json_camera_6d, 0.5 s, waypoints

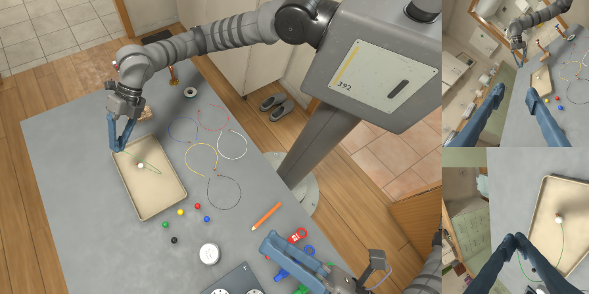R -310 -1 712, -36 85 40, 44 -22 87, 0. L 102 195 480, -80 -47 37, 38 7 92, 40. Camera 815, 3 -46 -89
{"right": {"position": [-0.310, -0.001, 0.712], "rotation": [-0.822, -0.487, 0.294, 0.442, -0.220, 0.870], "gripper": 0.000}, "left": {"position": [0.102, 0.195, 0.480], "rotation": [0.456, -0.881, -0.123, 0.383, 0.070, 0.921], "gripper": 0.040}}

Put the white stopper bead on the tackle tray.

{"right": {"position": [-0.285, 0.064, 0.751], "rotation": [-0.814, -0.495, 0.304, 0.479, -0.275, 0.834], "gripper": 0.000}, "left": {"position": [0.103, 0.195, 0.480], "rotation": [0.455, -0.882, -0.123, 0.384, 0.069, 0.921], "gripper": 0.040}}
